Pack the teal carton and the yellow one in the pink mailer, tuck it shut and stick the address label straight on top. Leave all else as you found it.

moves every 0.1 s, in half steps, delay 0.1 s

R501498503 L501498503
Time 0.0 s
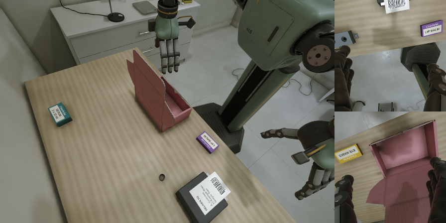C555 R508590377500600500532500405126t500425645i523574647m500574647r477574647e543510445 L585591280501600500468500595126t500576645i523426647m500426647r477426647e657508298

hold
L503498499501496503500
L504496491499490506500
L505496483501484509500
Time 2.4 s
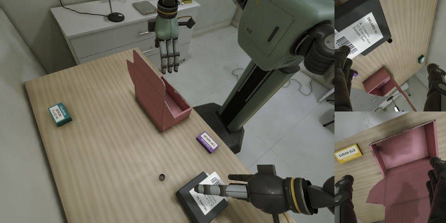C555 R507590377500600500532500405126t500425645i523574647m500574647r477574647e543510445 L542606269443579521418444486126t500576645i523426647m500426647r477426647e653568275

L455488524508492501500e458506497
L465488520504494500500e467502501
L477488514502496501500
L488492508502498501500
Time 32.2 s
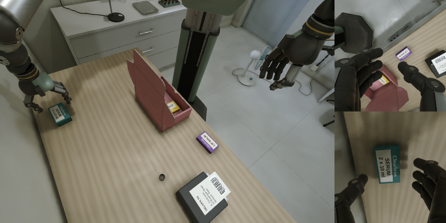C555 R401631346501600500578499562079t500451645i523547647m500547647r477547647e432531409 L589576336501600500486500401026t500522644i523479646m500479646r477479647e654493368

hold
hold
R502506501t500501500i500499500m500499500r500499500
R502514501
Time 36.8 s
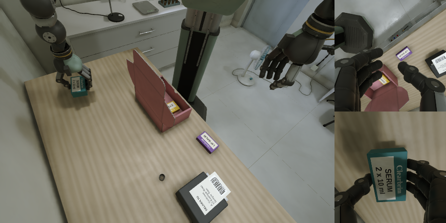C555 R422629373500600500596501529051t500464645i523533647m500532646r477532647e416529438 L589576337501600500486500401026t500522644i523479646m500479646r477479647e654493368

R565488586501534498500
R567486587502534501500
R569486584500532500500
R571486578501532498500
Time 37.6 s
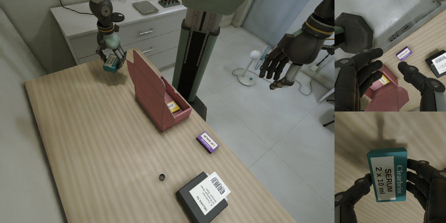C555 R453624406499600499598500478051t500464645i523533647m500532646r477532647e413531462 L589576337501600500486500401026t500522644i523479646m500479646r477479647e654493368

R605484510500534500500
R606486486500534500500e524472371
R605486467501534498500e542446350
R595488449501534498500e559450356
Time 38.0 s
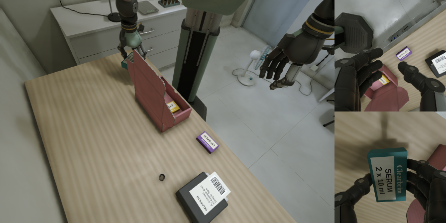C555 R476621406499600500589500454051t500464645i523533647m500532646r477532647e415528442 L589576337501600500486500401026t500522644i523479646m500479646r477479647e654493368

R588492437500534500500e566472371
R580496425500536500500e567484389
R569498419500534500500e565492408
R562500416498532499500e563502424
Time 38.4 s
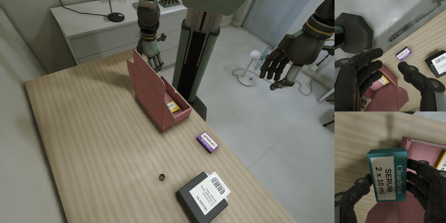C555 R494620391499600501574501433051t500464645i523533647m500532646r477532647e430520413 L589576337501600500486500401026t500522644i523479646m500479646r477479647e654493368

R558504416498532499500e558504435
R542504431499526497500e547504455
R526504454498518499500
R512502477498510499500
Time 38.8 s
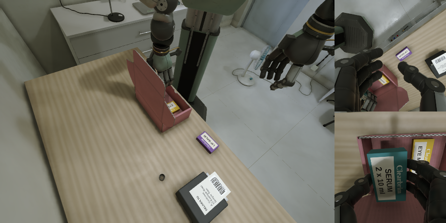C555 R505621374500600501558501418051t500464645i523533647m500532646r477532647e443520398 L589576336501600500486500401026t500522644i523479646m500479646r477479647e654493368

hold
R499498502
hold
hold
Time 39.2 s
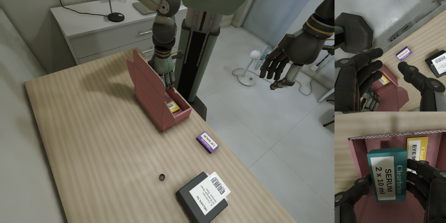C555 R506621372500600500556500417051t500464645i523533647m500532646r477532647e445521397 L589576337501600500486500401026t500522644i523479646m500479646r477479647e654493369

hold
hold
R497500503
hold
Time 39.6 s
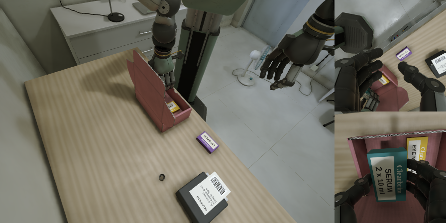C555 R506621372500600500556500417051t500464645i523533647m500532646r477532647e444521397 L589576337501600500486500401026t500522644i523479646m500479646r477479647e654493368

hold
R499504502
R501514503
R502530505
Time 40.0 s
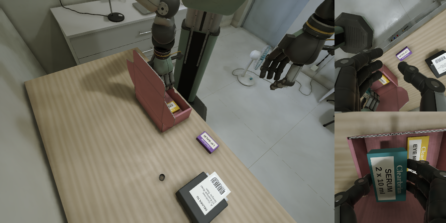C555 R506623372500600500556500417051t500464645i523533647m500532646r477532647e444522397 L589576337501600500486500401026t500522644i523479646m500479646r477479647e654493368

R503544508
R502556505
R500562504
R500558504
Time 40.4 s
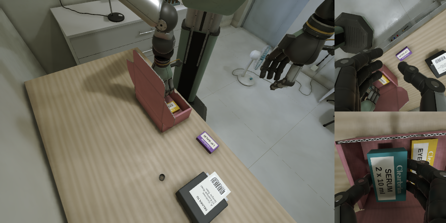C555 R506633372500600500556500417051t500464645i523533647m500532646r477532647e445528395 L589576337501600500486500401026t500522644i523479646m500479646r477479647e654493368

R498550504e509526493
R499540502e509518493
R501528503t500511498i500495499m500494499r500494499e506518496
R501514503t500504500i500498500m500498500r500498500e503512499
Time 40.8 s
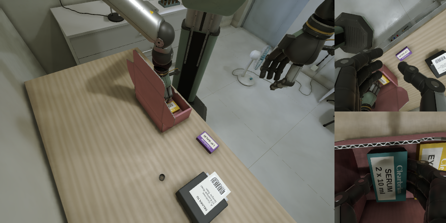C555 R506644372500600500556500417051t500464645i523533647m500532646r477532647e447534394 L589576337501600500486500401026t500522644i523479646m500479646r477479647e654493369

Rt500499500i500501500m500501500r500501500e499508502
hold
Rt500499500i500501500m500501500r500501500
R499498502500498500500i500501500m500501500r500501500
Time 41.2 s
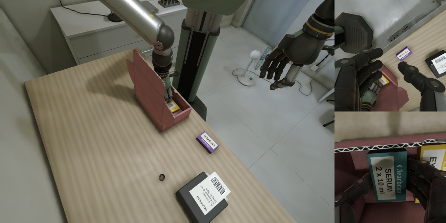C555 R506646372500600500556500417055t500462645i523534647m500534647r477534647e447536394 L589576337501600500486500401026t500522644i523479646m500479646r477479647e654493368

Rt500497500i500503500m500503500r500503500
Rt500497500
Rt500497500
Rt500497500
Rt500497499
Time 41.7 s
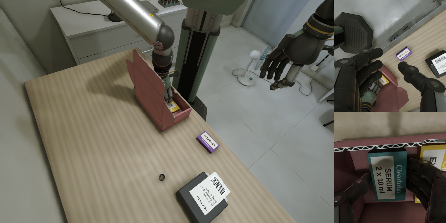C555 R506646372500600500556500417060t500459645i523537647m500537647r477536647e447536394 L589576337501600500486500401026t500522644i523479646m500479646r477479647e654493368

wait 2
Rt500499500
R499496502r500501500
R499482502t500501500
R501464503
R507436505t500502500i500501500m500502500r500502500
